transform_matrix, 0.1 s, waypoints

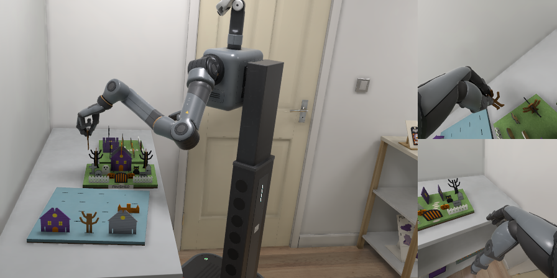R 431 -110 78, -10 52 -85, 99 2 -10, 96, tips 17 -13 122, 29 106 123, 6 107 125, -18 107 121. L 425 486 205, 3 3 -100, -76 -65 -5, 0, tips 16 -40 123, 24 -54 125, 6 -54 124, -14 -42 57. Base. Camera -810 1639 764, 47 -82 -32, -85 -52 9
right matrix: 0.036 0.994 -0.100 0.431 0.853 0.021 0.521 -0.110 0.520 -0.104 -0.848 0.078; gripper: 0.096; thumb: 0.017 -0.013 0.122; index: 0.029 0.106 0.123; middle: 0.006 0.107 0.125; ring: -0.018 0.107 0.121
left matrix: 0.647 -0.762 0.033 0.425 -0.763 -0.646 0.035 0.486 -0.005 -0.048 -0.999 0.205; gripper: 0.000; thumb: 0.016 -0.040 0.123; index: 0.024 -0.054 0.125; middle: 0.006 -0.054 0.124; ring: -0.014 -0.042 0.057
base: 0.000 0.000 0.000

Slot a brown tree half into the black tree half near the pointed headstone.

right matrix: 0.034 0.994 -0.101 0.430 0.857 0.023 0.515 -0.109 0.514 -0.105 -0.851 0.078
left matrix: 0.449 -0.892 0.050 0.465 -0.893 -0.449 0.027 0.437 -0.002 -0.056 -0.998 0.213; thumb: 0.021 -0.067 0.110; index: 0.023 -0.036 0.117; middle: 0.006 -0.041 0.117; ring: -0.013 -0.043 0.056
base: 0.000 0.000 -0.001
